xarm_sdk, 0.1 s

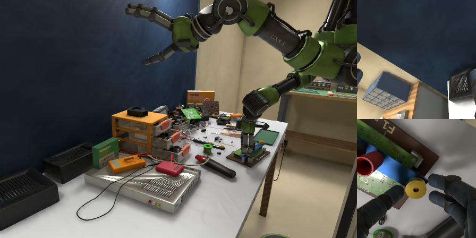R 343 22 64, 0 1 -100, -44 90 1, 28, tips 0 -24 145, 12 22 146, -12 22 146. L 561 445 494, 93 35 -9, 12 -54 -83, 126, tips 0 75 145, 12 -74 147, -12 -74 147. Base. Camera 170 945 475, 45 -84 -30, -87 -49 3
right.set_servo_cartesian([343.2, 21.9, 64.3, 179.6, 0.0, -154.1])
right.set_gripper_position(192)
right.move_thumb(0.0, -23.5, 145.0)
right.move_index(11.5, 22.0, 146.5)
right.move_middle(-11.5, 22.1, 146.3)
left.set_servo_cartesian([561.4, 444.5, 494.4, -96.0, -33.0, -66.1])
left.set_gripper_position(850)
left.move_thumb(0.0, 75.2, 145.4)
left.move_index(11.5, -74.1, 146.5)
left.move_middle(-11.5, -74.1, 146.5)
base.move(0.0, 0.0, 0.0)

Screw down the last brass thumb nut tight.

right.set_servo_cartesian([343.3, 21.8, 63.8, 180.1, 0.0, -114.6])
right.set_gripper_position(191)
right.move_thumb(0.0, -23.8, 144.9)
right.move_index(11.5, 22.1, 146.4)
right.move_middle(-11.5, 21.7, 146.2)
left.set_servo_cartesian([561.6, 444.4, 494.4, -96.0, -33.0, -66.1])
